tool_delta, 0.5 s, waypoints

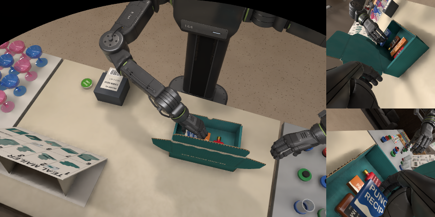R 97 851 366, -1 98 -17, 97 -3 -25, 51, tips 13 7 105, 18 70 106, 4 71 105, -10 67 102, -23 67 92. L 391 790 268, -11 95 -30, 99 9 -7, 62, tips 13 -3 104, 18 -77 105, 3 -77 105, -10 -77 102, -23 -78 91. Base. Camera 942, -2 87 49, 100 2 0

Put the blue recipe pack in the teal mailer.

R510502553500499500486t500502500i500499500m500500500l500500500 L500500500500500500501t500500501r499500500l500501500 B500500500
